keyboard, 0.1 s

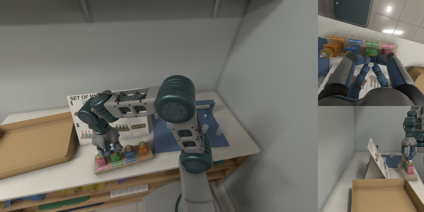R -223 576 299, 0 100 0, -93 0 36, 11, tips 0 -15 156, 14 0 156, 0 15 157, -16 0 156. Base. Camera 718, 0 70 72, 100 0 0

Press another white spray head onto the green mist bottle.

> a1 f1 x11
